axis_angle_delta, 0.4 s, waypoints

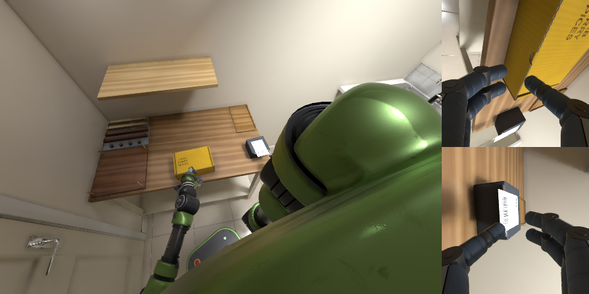R 269 -556 118, 97 -1 -26, 26 -6 96, 23, tips 0 -21 145, 12 19 147, -12 19 147. L 445 -153 112, 38 -46 -80, 85 -17 50, 20, tips 0 19 146, 12 -18 146, -12 -18 147. Base. Head -37 56. Camera 88 -45 919, 44 -34 -83, -61 -79 0

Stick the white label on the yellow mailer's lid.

right position: 2.9 0.0 -4.3; rotation: -0.41 -0.91 0.01 7.4; gripper: 2.3; thumb: 0.0 0.0 0.0; index: 0.0 0.0 0.0; middle: 0.0 0.0 0.0
left position: 0.0 0.0 0.0; gripper: 2.0; thumb: 0.0 0.0 0.0; index: 0.0 0.0 0.0; middle: 0.0 0.0 0.0
base: 0.0 0.0 0.0
